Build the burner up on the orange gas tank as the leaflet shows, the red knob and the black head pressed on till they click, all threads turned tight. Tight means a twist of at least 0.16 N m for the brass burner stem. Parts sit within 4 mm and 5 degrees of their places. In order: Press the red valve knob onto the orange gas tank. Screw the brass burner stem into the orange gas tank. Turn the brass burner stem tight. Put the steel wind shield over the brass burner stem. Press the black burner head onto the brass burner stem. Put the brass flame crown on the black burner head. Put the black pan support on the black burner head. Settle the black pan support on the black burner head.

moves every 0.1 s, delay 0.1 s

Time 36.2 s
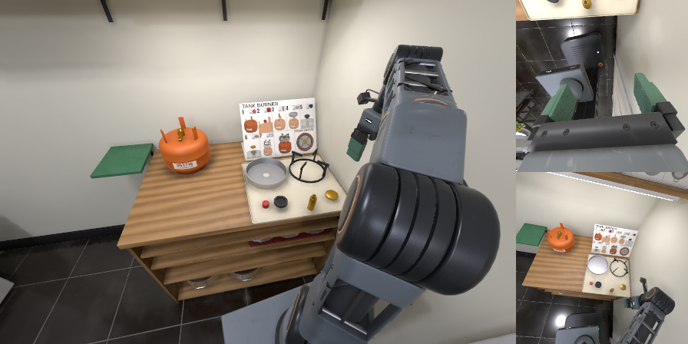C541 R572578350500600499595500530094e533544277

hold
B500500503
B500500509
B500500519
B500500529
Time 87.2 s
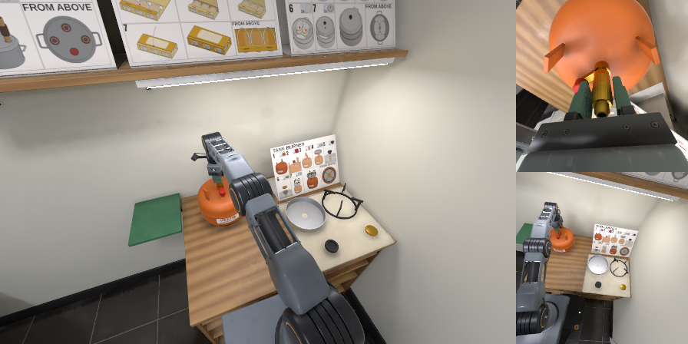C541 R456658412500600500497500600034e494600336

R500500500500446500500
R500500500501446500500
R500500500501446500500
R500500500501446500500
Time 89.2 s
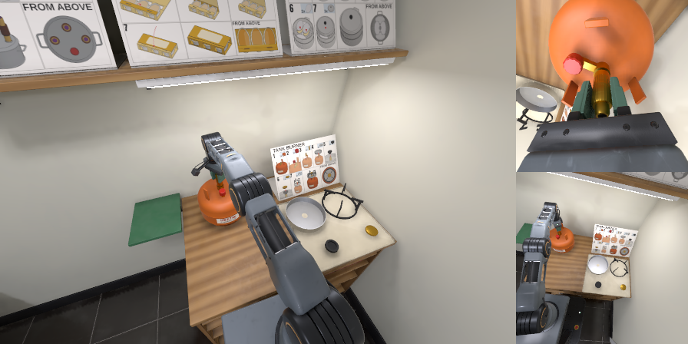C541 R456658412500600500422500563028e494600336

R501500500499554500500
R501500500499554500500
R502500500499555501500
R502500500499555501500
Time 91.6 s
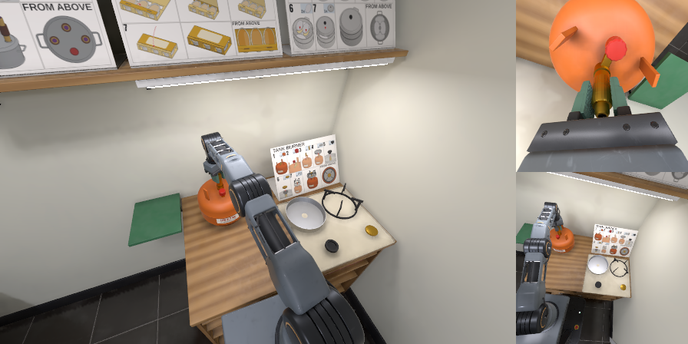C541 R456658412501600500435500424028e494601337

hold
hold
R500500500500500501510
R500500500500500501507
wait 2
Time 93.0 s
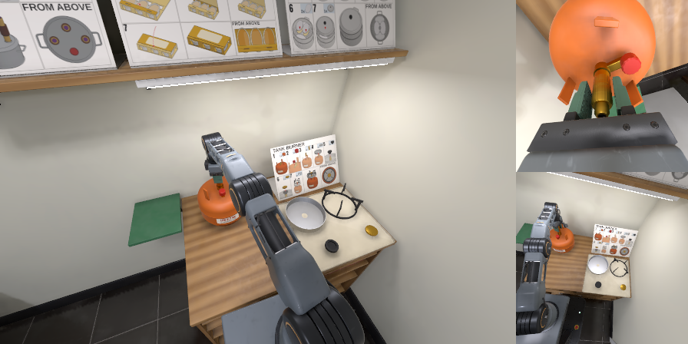C541 R456658412500600500516500401035e494600336

R500500500501446500500
R501500500501446500500
R500500500500446500500
R500500500500446500500
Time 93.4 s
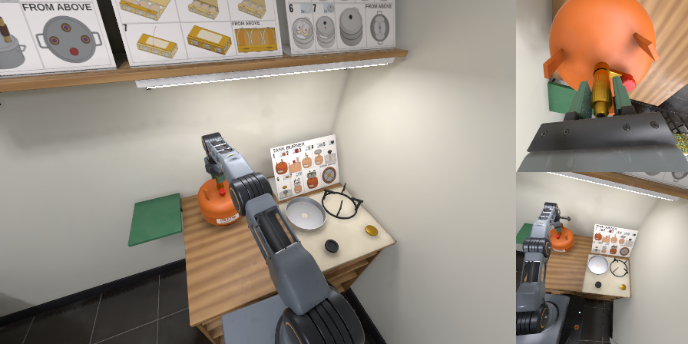C541 R456658412500600500582500443035e494600336

R500500500500446500500
R501499500501446500500
R500500500501446500500
R500500500501447499500
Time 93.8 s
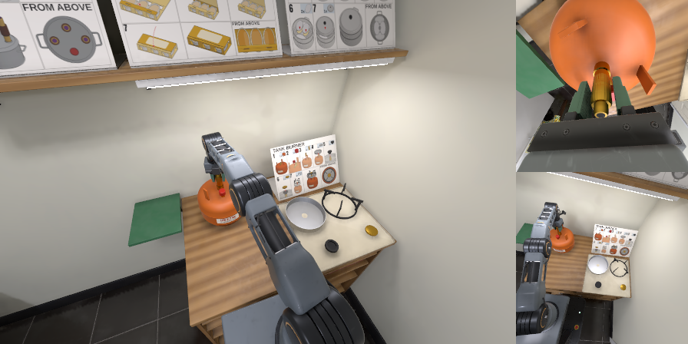C541 R456658412499600500598501520035e494600337

R500500500500447499500
R500500500500447500500
R500500500500446500500
R500500500501446500500
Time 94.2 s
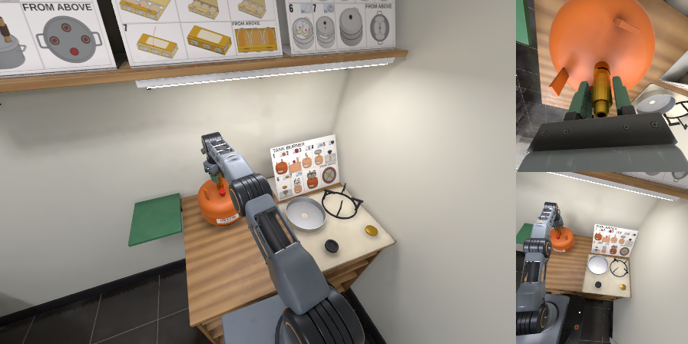C541 R456658412500600500554500584035e494601337

R500500500501446500500
R500500500500447500500
R500500500500447500500
R500500500501447500500
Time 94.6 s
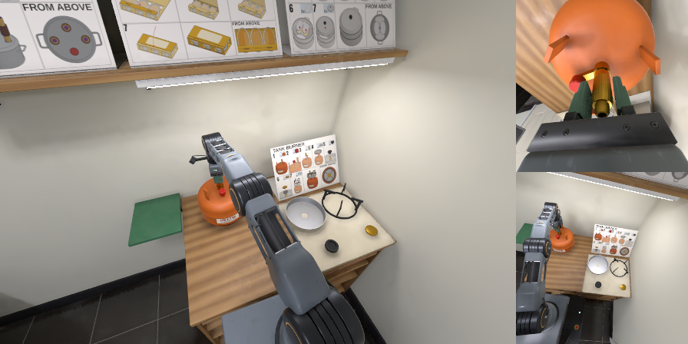C541 R456658412500600500477500597035e494601337

R500500500501446500500
R500500500501446499500
R500500500500447499500
R500500500500446500500
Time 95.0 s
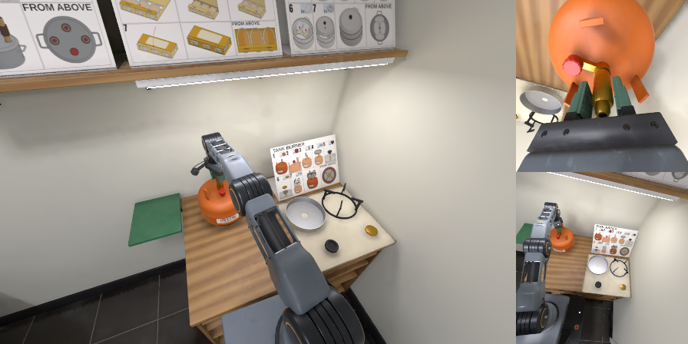C541 R456658412500600500414500552035e494600337

R500500500500450500500
R501500500500469500500
hold
R500500500
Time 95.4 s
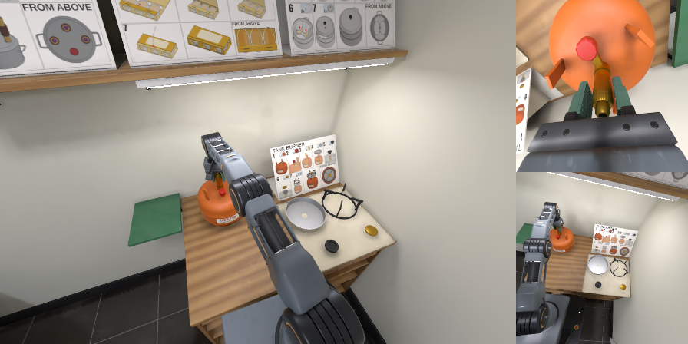C541 R456658412500600500401500488035e494601337

R500500500500500500482
hold
R500500500
hold
hold
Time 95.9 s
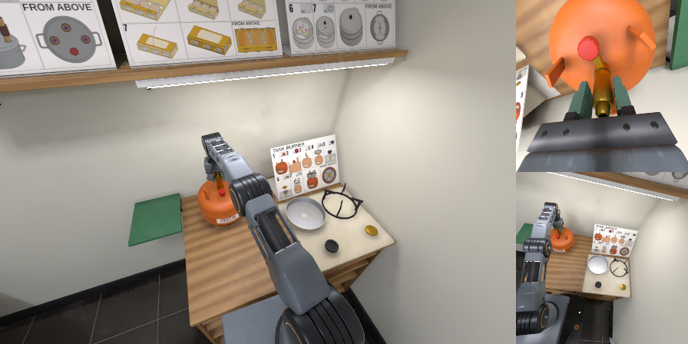C541 R456658412500600500401500486035e494601337

hold
R501500500500504500500
R501500500500522500500
R501500500500542500500
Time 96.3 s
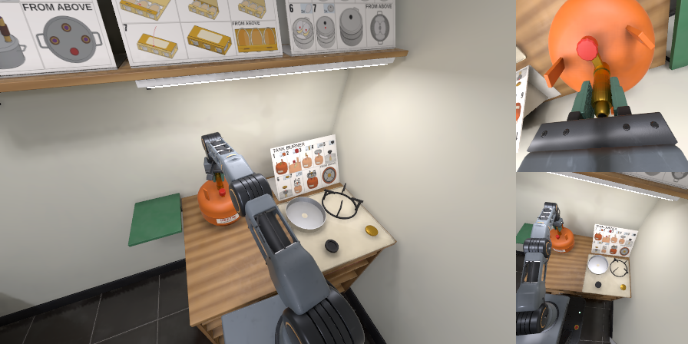C541 R456658412500600500401500488028e494601337

R501500500500552500500
R501500500500555500500
R501500500500554500500
R501500500500554500500
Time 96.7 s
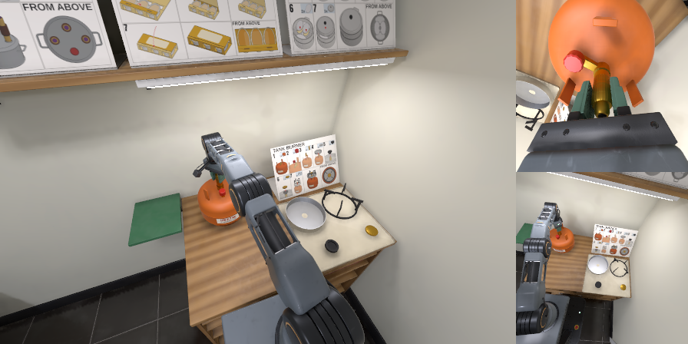C541 R456658412500600500416500555028e494601337

R501500500500555501500
R501500500500554501500
R501500500499554501500
R501500500499554501500
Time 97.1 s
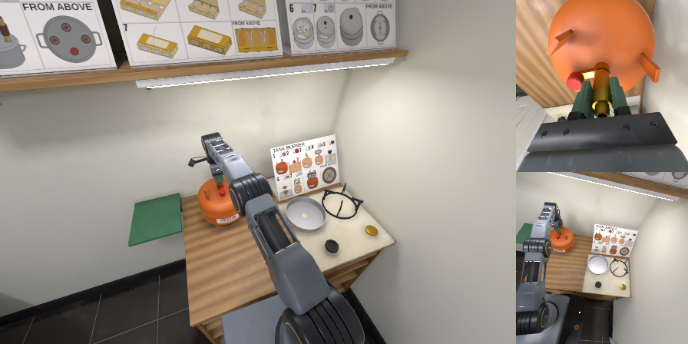C541 R456658412501600500480500598028e494601336

R501500500500555501500
R501500500500554501500
R501500500499554501500
R501500500499554501500
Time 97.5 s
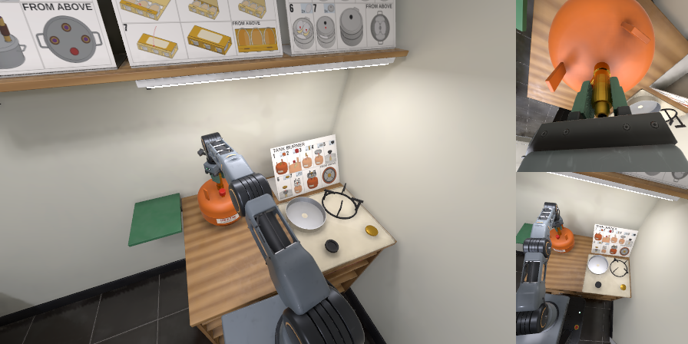C541 R456658412501600500557499582028e494601336

R501500500500555501500
R501500500500554501500
R501500500500555501500
R501500500500554501500
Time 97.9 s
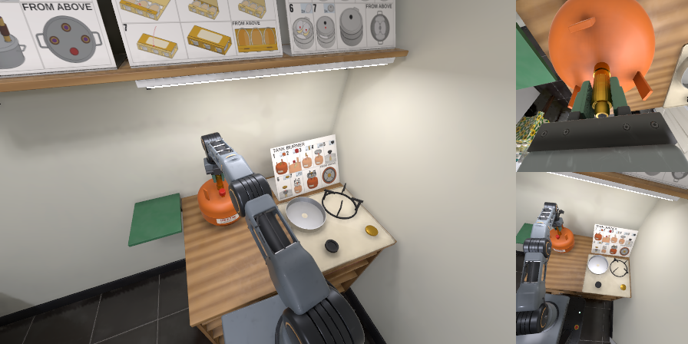C541 R456658412501600500599499517028e494601336

R501500500500554501500
R501500500500555501500
R501500500500555501500
R501500500500554501500
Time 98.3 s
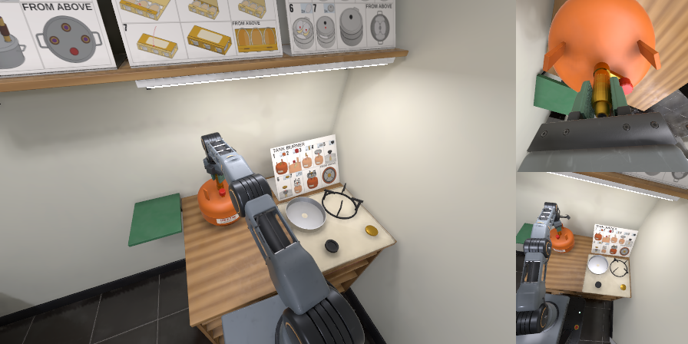C541 R456658412501600500581499441028e494602337

R501500500500554501500
R501500500500555501500
R501500500500555501500
R501500500501554501500
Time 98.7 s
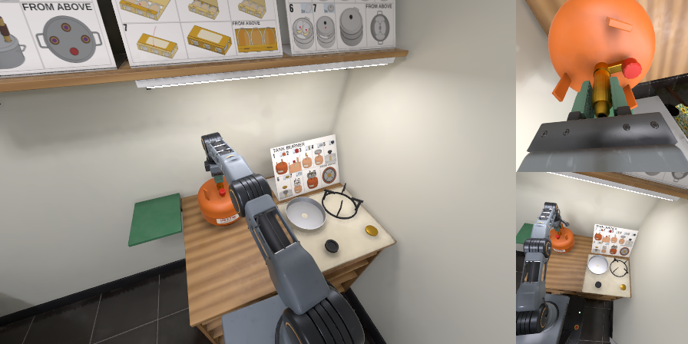C541 R456658412501600499513499401028e494602337

R501500500501554501500
R501500500500550501500
R501500500500533500500
hold
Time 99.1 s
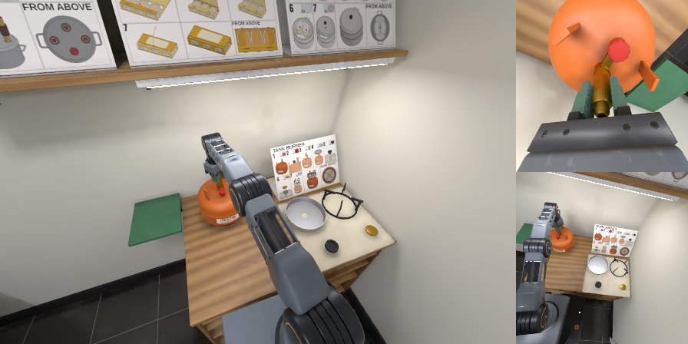C541 R456658412500600500440500420028e494601337

hold
hold
R501500500500500500510
R501500500500500500507
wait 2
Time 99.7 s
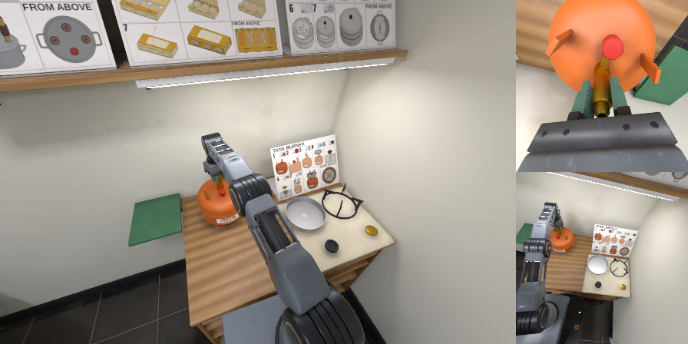C541 R456658412500600500432500427028e494601337

hold
hold
R500499500500488500500
R500499500501467500500
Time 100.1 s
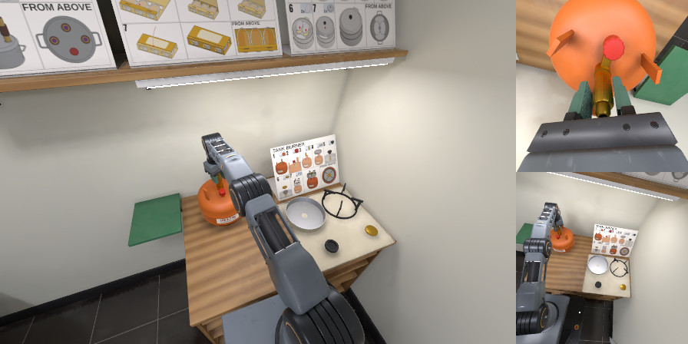C541 R456658412500600500432500427035e494601337

R500500500501452500500
R500500500500447500500
R500500500500446500500
R500500500500446500500
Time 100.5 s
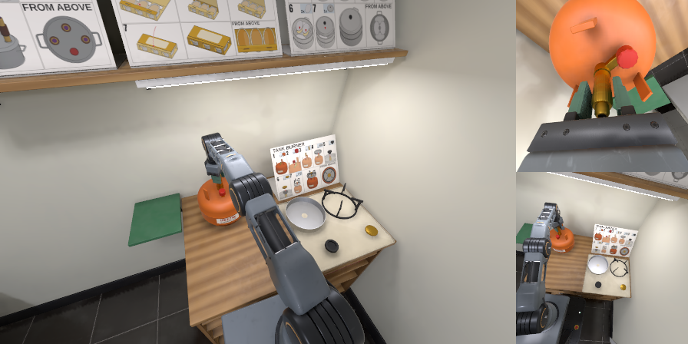C541 R456658412500600500487500401035e494600337

R500500500500447500500
R500500500500446500500
R500500500500447500500
R500500500500447500500
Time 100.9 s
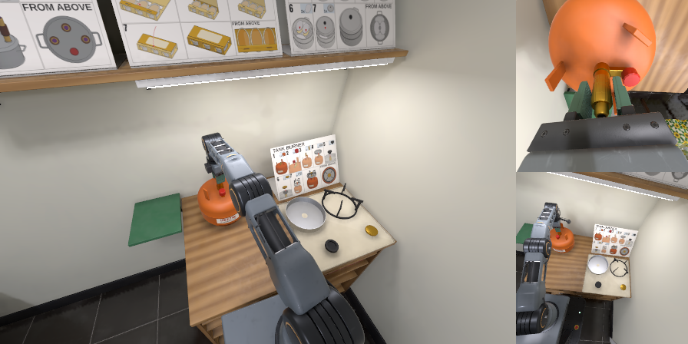C541 R456658412500600500562500422035e494601337

R500500500501446500500
R500500500501446500500
R500499500500446500500
R500500500500446500500
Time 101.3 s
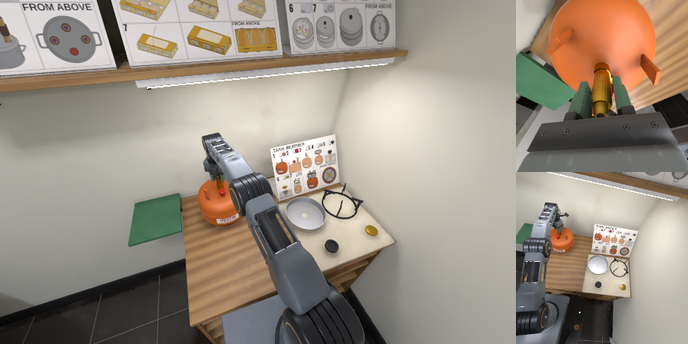C541 R456658412500600500599500489035e494600336

R500501500501447500500
R501500499501446500500
R500499500500446499500
R500500500500447499500
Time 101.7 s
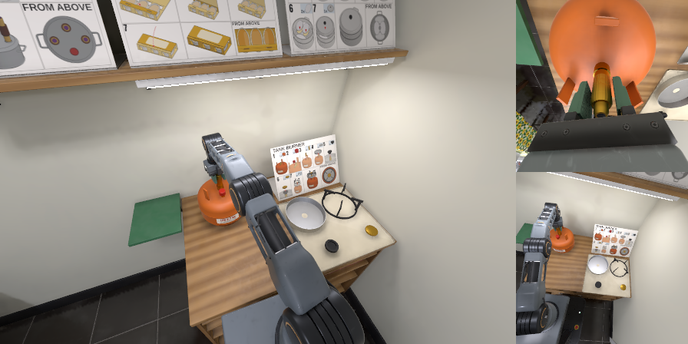C541 R456658412499600500577500564035e494600337

R500501500500447500500
R500500500501446500500
R500500500501446500500
R500500500500446500500
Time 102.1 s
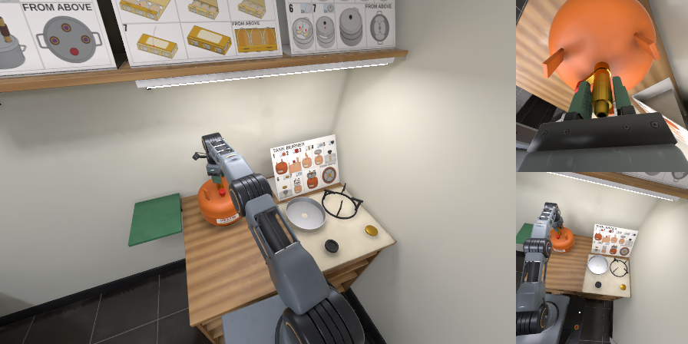C541 R456658412500600500508500600035e494601337

R500499500500447500500
R500500500501447500500
R500500500501446500500
R500500500500446500500
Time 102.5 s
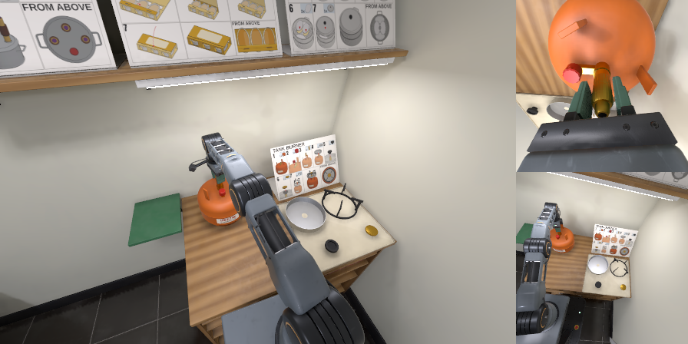C541 R456658412500600500434500575035e494600336

R500500500500446500500
R500500500501446500500
R500499500501459500500
R500499500500480500500
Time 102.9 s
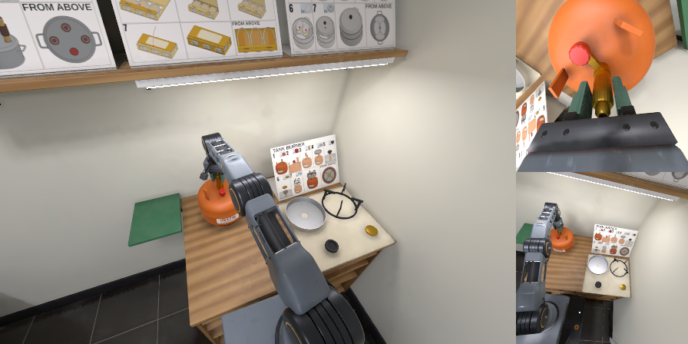C541 R456658412500600500400500504035e494600336

hold
hold
R501500500500500500482
hold
hold
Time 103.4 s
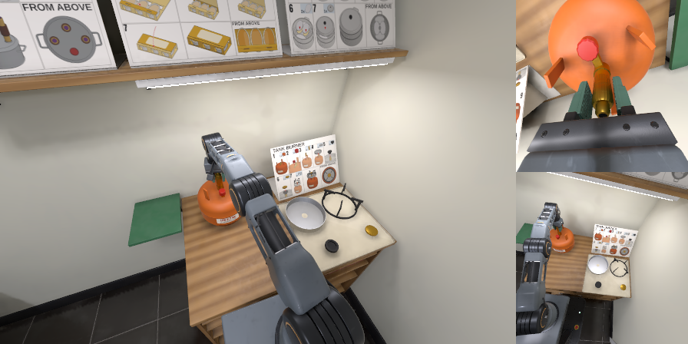C541 R456658412500600500401500486035e494600337

hold
hold
R501500500
R501500500500512500500
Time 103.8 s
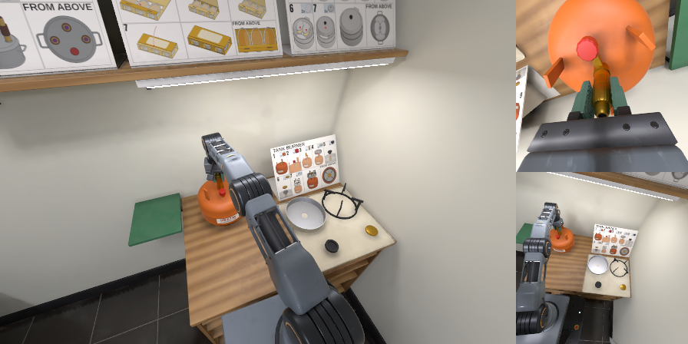C541 R456658412500600500401500486027e494601337

R501500500500533500500
R501500500500549500500
R501500500500555500500
R501500500499555500500
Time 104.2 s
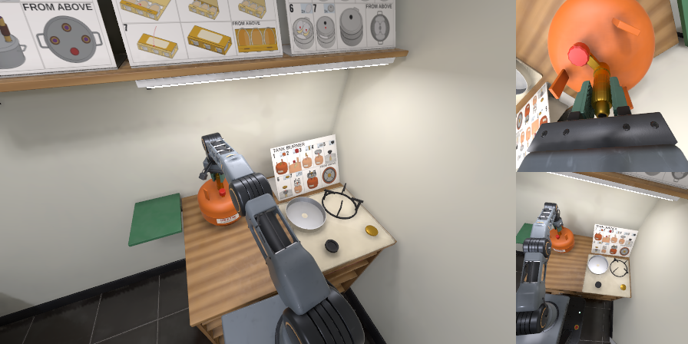C541 R456658412500600500404500527027e494600336

R501500500499555500500
R501500500499555500500
R501500500499555501500
R501500500499555501500
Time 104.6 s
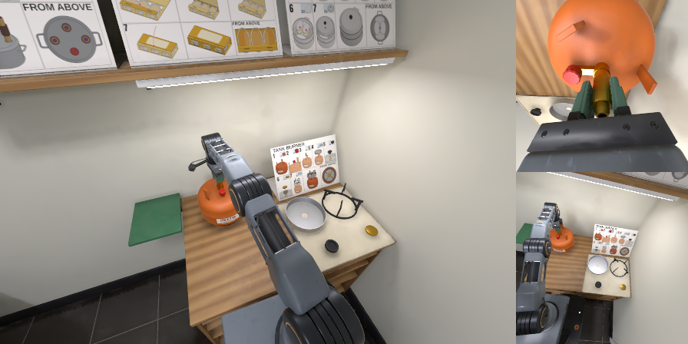C541 R456658412501600500453500588027e494601337

R501500500499554501500
R501500500499555501500
R501500500499555501500
R501500500499555501500
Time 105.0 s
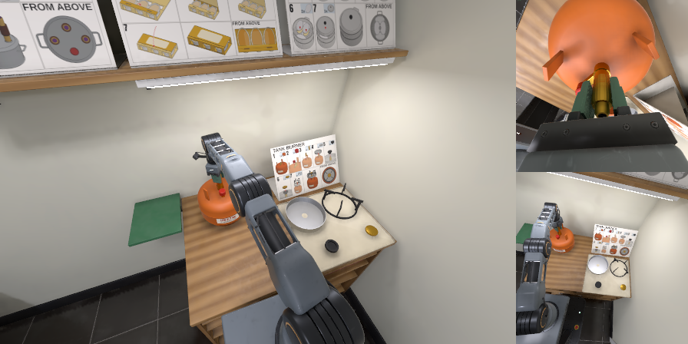C541 R456658412501600500531500595027e494601337

R501500500499555501500
R501500499500555501500
R501500499500554501500
R501500499500554501500
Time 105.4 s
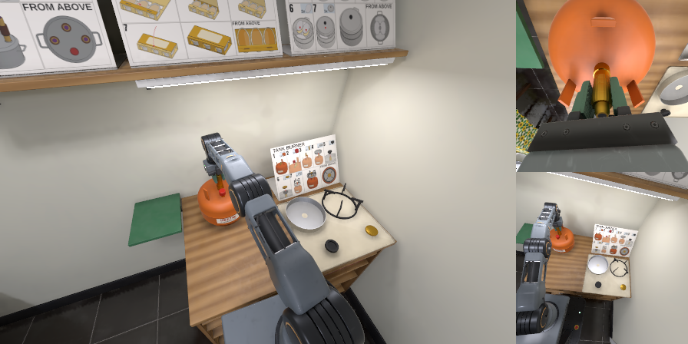C541 R456659412501600500590499544027e494601336

R501500500500555501500
R501500500500555501500
R501500500500555501500
R501500500500555501500
